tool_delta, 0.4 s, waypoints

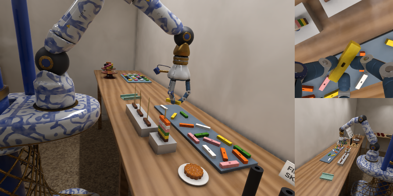R 135 225 692, 0 100 -2, 60 2 80, 20, tips 0 -18 146, 15 9 146, -15 9 146. Base. Camera 383, 2 31 95, 100 -7 0

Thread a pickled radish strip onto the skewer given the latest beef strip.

R562447468502502560485t500504499i498498499m502497499 B500500500
